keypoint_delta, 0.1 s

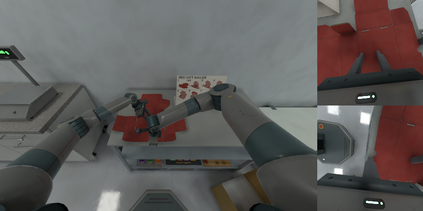R -39 703 335, -7 99 8, -1 -8 100, 0. L -65 698 536, 48 88 0, -1 0 -100, 49. Base. Head 0 45. Camera 717, 0 71 71, 100 0 0

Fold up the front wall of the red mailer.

R508487491484497527484490535 L501511497499500495499501504 B500500500 E501500
